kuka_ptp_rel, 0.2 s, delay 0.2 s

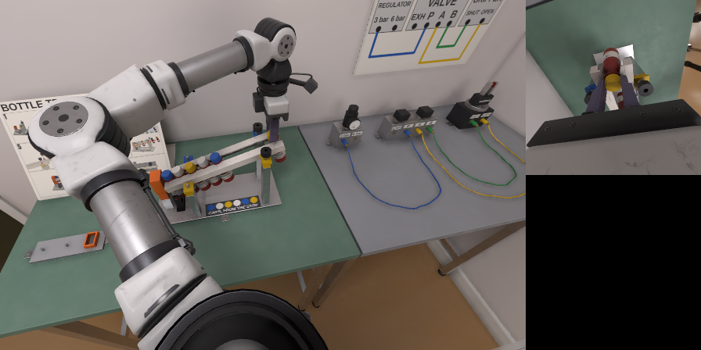R joints -35 105 82 99 74 95 25, 723 -143 233, 0 -1 -100, -100 0 0, 26. Torso joints 687. Base. Camera 247 -16 626, 64 -14 -75, -21 -98 0

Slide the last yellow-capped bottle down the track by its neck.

GRIP(39.7)
